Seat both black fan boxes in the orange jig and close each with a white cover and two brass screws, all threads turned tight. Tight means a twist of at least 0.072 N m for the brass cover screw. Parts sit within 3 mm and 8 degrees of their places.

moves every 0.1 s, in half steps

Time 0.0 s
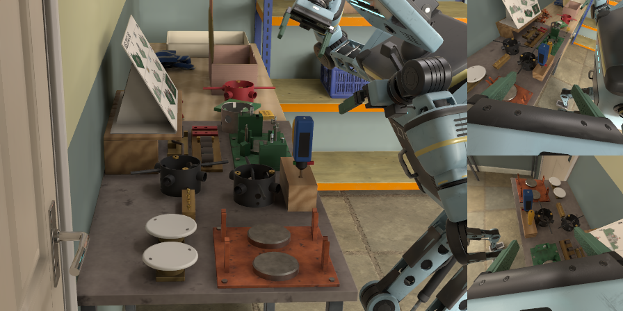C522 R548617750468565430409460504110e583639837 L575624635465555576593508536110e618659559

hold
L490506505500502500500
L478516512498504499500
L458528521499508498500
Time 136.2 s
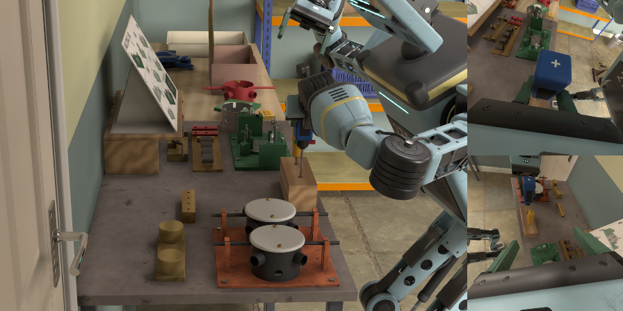C522 R548617750468564430409460504110e582639836 L548650687496562579600500505042e582633576

hold
L500500500
hold
hold
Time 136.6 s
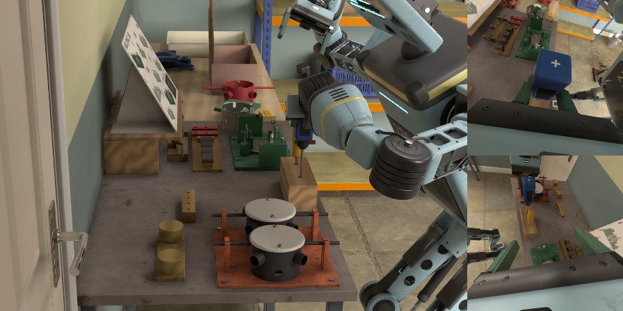C522 R548617750468564430409460504110e582639836 L549650687496562579600500505042e582633576

hold
L500510500
L500524500
L500538500
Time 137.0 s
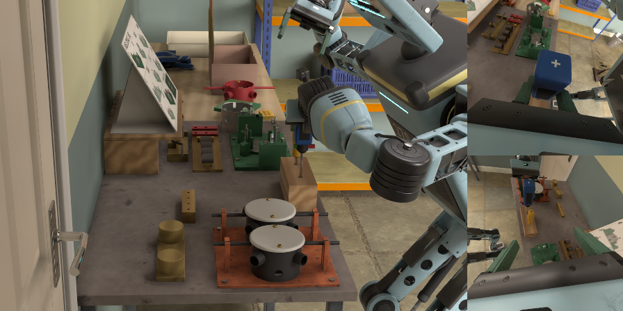C522 R548617750468564430409460504110e582639836 L548654688496562579600500505042e582634576

L501544498e506518495
L501542498e505514497
L502534501
L500524500
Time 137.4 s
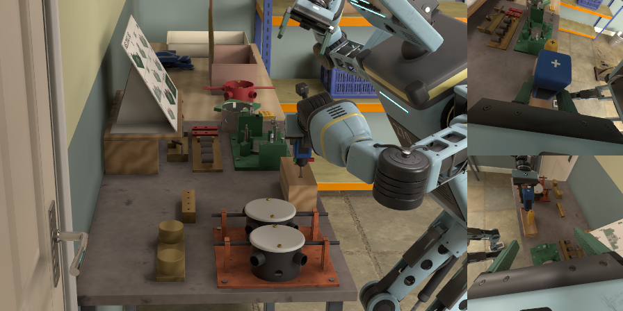C522 R548617750468564430409460504110e582640836 L549663688496562579600500505042e583638575

L500514500
hold
hold
hold
L500500500500500500528
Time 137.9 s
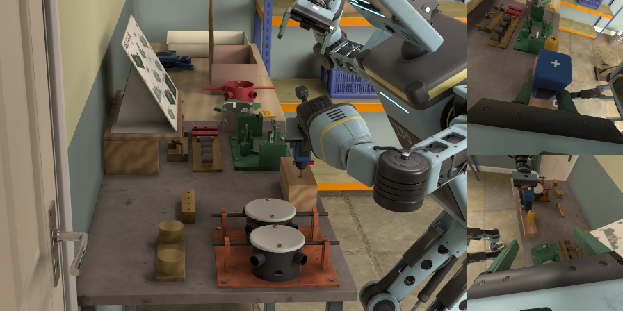C522 R548617750468564430409460504110e582640836 L548664688496562579600500505042e583639575

hold
hold
hold
hold
hold
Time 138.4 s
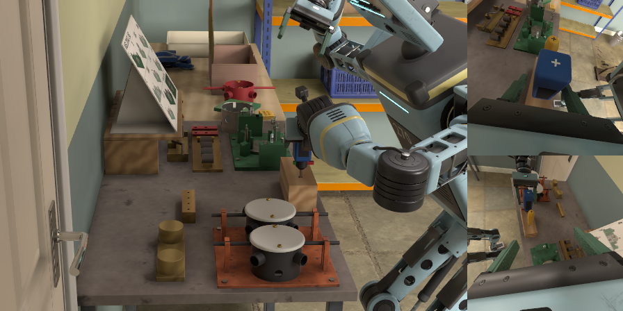C522 R548617750468564430409460504110e582640836 L548664688496562579600500505070e583639575

hold
hold
L502496488
L503492476
L503486461
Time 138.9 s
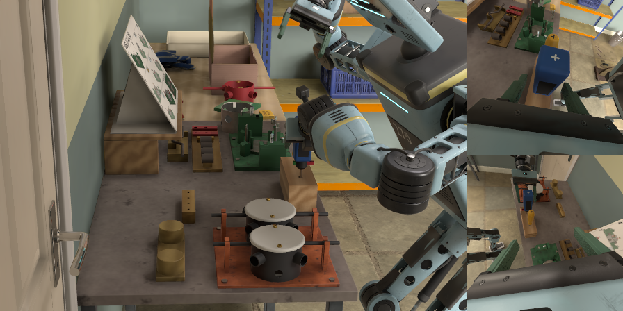C522 R548617750468564430409460504110e582640836 L549663684496562579600500505070e585639574

L503482447
L503476432
L504474422500500500540
L508480423
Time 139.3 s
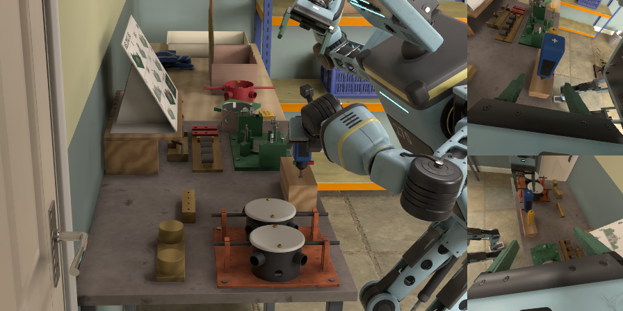C522 R548617750468564430409460504110e582640836 L550658669496562579600500505082e595639566

L511490428
L514498438e552496472
L515502444e549496477
L514504454e541500483
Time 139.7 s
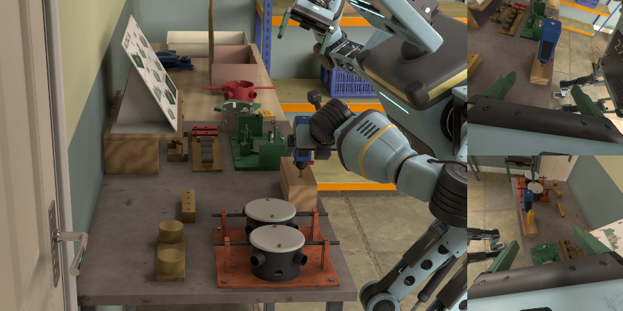C522 R548616750468564430409460504110e582640836 L553657656495562579600500505110e607638559

L510504467
L505504483
hold
hold
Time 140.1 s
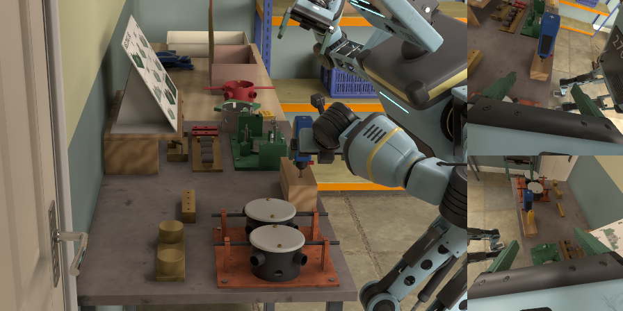C522 R548617750468564430409460504110e582640836 L554658652496562579600500505110e611639558

hold
hold
hold
hold
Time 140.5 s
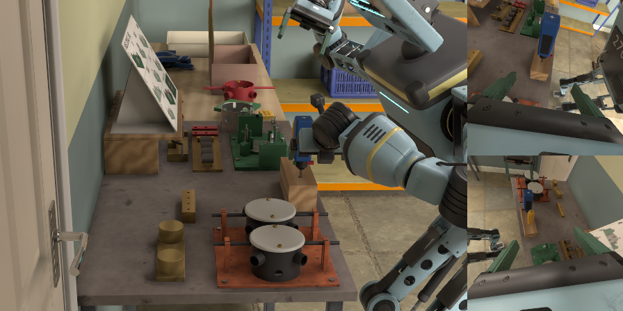C522 R548617750468564430409460504110e582640836 L553658653496562579600500505110e611639558

hold
hold
hold
hold
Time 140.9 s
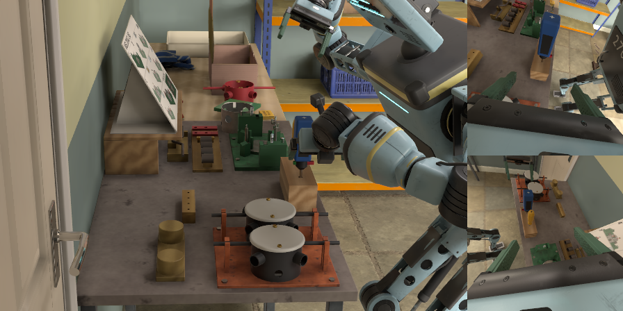C522 R548617750468564430409460504110e582640836 L553658653496562579600500505110e611639558

done
